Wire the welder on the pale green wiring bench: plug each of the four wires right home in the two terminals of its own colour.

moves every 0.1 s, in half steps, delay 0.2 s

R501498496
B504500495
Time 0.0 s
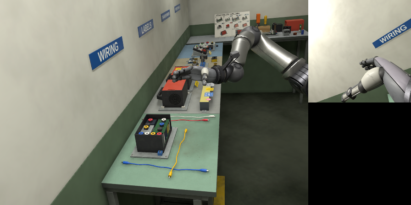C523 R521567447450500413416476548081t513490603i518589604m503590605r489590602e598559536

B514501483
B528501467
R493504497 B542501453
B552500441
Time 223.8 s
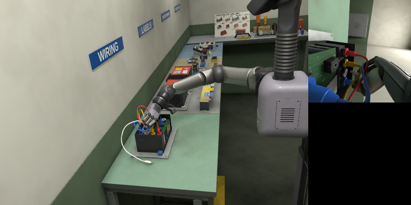C523 R474637502427566485502480402002t513528591i515546593m505538552r491537547e571606564

R503496497501510541500
R503498497499508540500
R503500497499508536500
R501502498499506530500
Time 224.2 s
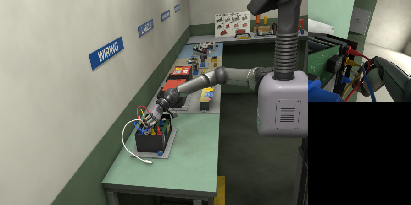C523 R474636502414550488501480402002t513528591i515546593m505538552r491537547e575611566

R501500498501504520500
hold
hold
hold
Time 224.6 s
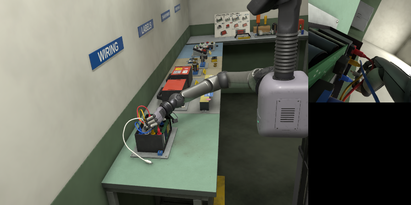C523 R474636502407536491502479402002t513528591i515546593m505538552r491537547e577617566

hold
R504504500504500501500
R508510501506500500500
R506514500
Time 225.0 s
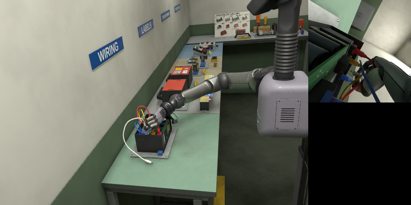C523 R474636502407535491502480402002t513528591i515546593m505538552r491537547e577617566

R504514500
R501512498
R501512498
R503510499t503515492i503486491
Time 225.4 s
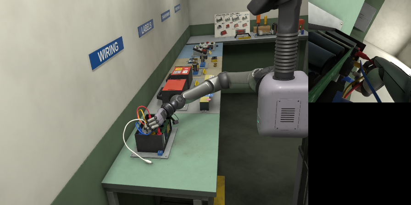C523 R475638502407536492502482402002t513528591i515546593m505538552r491537547e578616566

R504510500t503517491i503484490
R503510499t504519489i504483487
Rt504520488i504481486
R499508497499498491500t505522486i504480484
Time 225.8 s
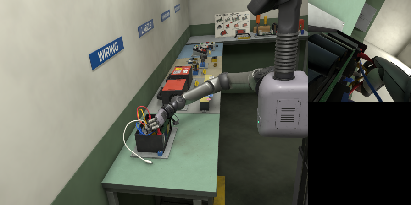C523 R475639503407536492502482402001t513528591i516546593m505538552r491537547e578618566

R499506497499496480500t505523485i505479483
R499506497498494467500
R499504497497492458500
R499504497495492453500
